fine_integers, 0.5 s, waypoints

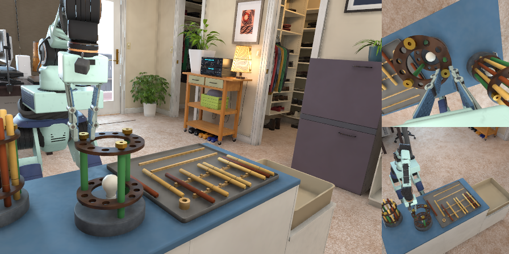R 591 -117 935, -8 0 -100, -13 -99 1, 24. Base. Camera 1232 -363 1131, -71 66 -25, 67 74 7
59068,-11655,93524,31298,-2083,-1192,2384,0,0,0

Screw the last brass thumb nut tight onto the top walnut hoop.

59073,-11635,93529,31243,-3048,-1190,7,-16,1,-1
